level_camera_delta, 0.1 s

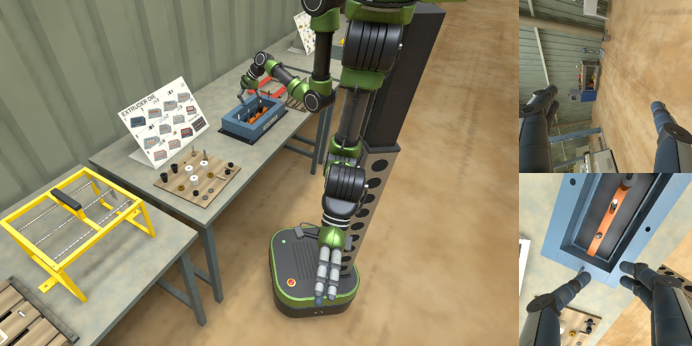R -43 819 1399, 0 100 0, 100 0 2, 40, tips 0 -29 145, 12 28 147, -12 27 146. L 130 600 283, -27 34 -90, 10 94 33, 126, tips 0 75 145, 12 -74 147, -12 -74 147. Base. Camera 1846, 1 68 73, 100 -1 0

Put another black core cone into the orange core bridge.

R501500500500500500501t500500500i500501500m500500500 L501500499 B502499500
